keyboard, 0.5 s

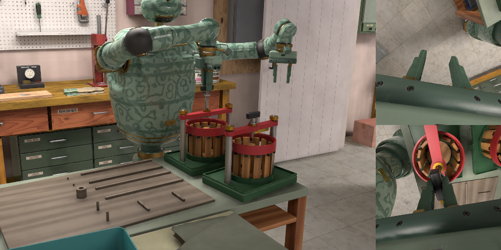R 74 267 1524, 0 100 1, 58 1 -81, 15. L 401 267 1730, 0 100 0, -96 0 29, 43. Base. Camera 570, 0 26 96, 100 -1 0

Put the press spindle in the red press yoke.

R> d1 f25 w1 x15
